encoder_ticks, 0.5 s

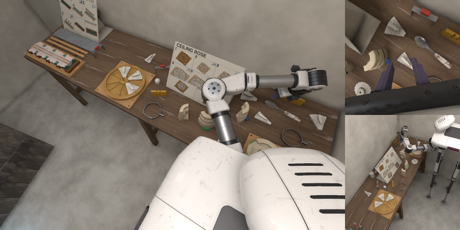R joints -51 105 79 113 91 99 -103, 727 -9 213, 24 23 -95, 67 -75 -1, 38. Torso joints 652. Base. Camera 91 152 965, 36 29 -89, 50 -86 -7
1470,3239,2951,3329,3081,3179,873,38,652,0,0,2048

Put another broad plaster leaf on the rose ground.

1669,3203,2991,3135,3057,3148,995,38,651,0,0,2048
